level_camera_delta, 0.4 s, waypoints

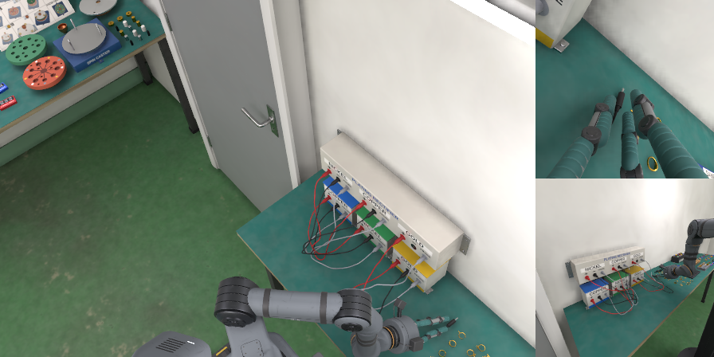R 296 1722 667, 81 47 35, 43 -88 19, 25. Base. Camera 2564, -11 80 59, 99 14 0

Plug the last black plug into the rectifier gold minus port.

R522512503501478501500
